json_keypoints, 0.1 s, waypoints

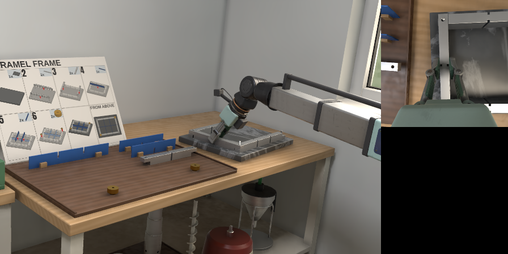R 933 -127 46, 54 6 -84, 10 -99 0, 20. Base. Camera -152 1133 521, 67 -70 -26, -70 -71 9
{"arm": {"points": [867.4, -134.0, 146.3, 930.6, -107.6, 45.8, 934.6, -147.1, 45.8]}, "base": [0.0, 0.0, 0.000]}

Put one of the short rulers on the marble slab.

{"arm": {"points": [867.1, -133.8, 146.2, 929.1, -99.7, 45.7, 935.2, -153.2, 45.6]}, "base": [0.0, -0.4, 0.000]}
